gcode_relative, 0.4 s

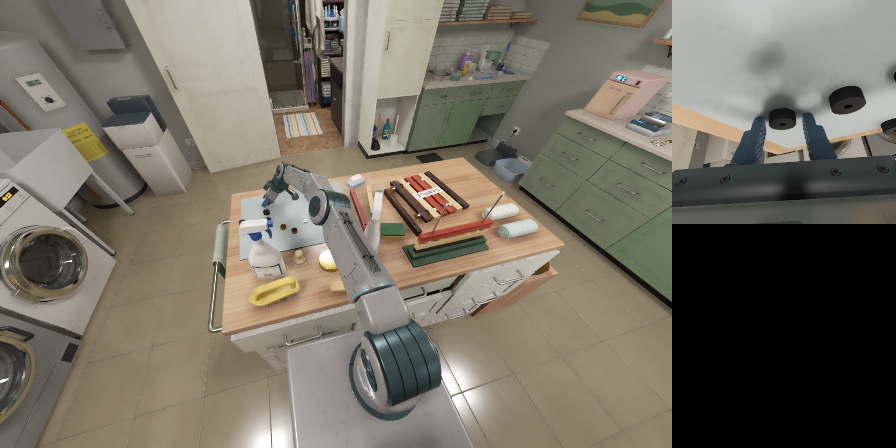R 828 256 24, 28 52 -80, -88 47 0, 40. Base. Head -14 48. Camera 0 131 725, 65 -16 -74, -24 -97 0

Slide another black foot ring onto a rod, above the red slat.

G91 G1 X0.0 Y0.0 Z0.0 A0.0 B0.0 C0.0 S17.6
